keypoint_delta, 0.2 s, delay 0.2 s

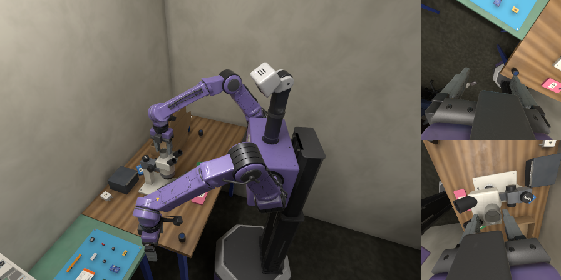R -207 788 885, 0 100 -1, -95 0 32, 52. L -180 857 454, 0 100 0, 6 0 100, 94. Base. Camera 1084, 1 63 77, 100 -2 0

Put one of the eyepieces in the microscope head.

R551429539502499512496499489 L500500500 B500500500
